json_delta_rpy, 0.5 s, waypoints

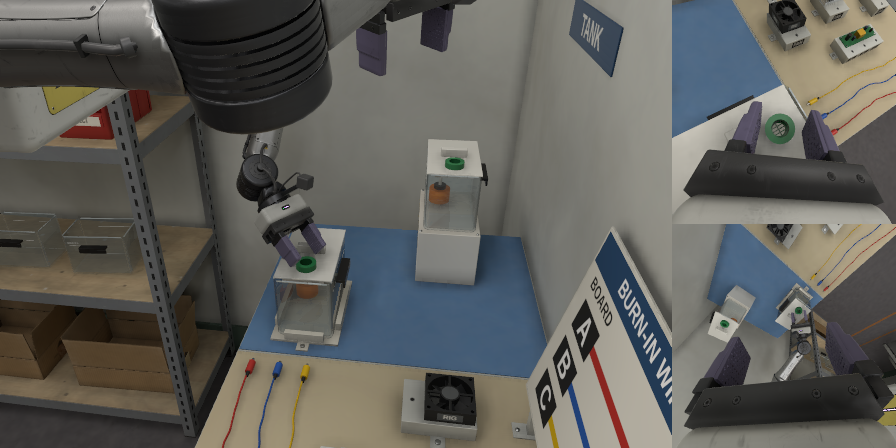R 502 5 594, -1 15 -99, -68 -72 -11, 94. L 329 173 181, 61 -48 -62, -62 -79 0, 52. Camera 515 -682 750, -13 85 -51, 99 14 -2

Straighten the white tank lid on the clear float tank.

{"right": {"position": {"x": 0.1, "y": 0.5, "z": 0.0}}, "left": {"position": {"x": -60.3, "y": 48.8, "z": 75.7}, "rotation": {"roll": 0.1, "pitch": 0.0, "yaw": 0.2}}}
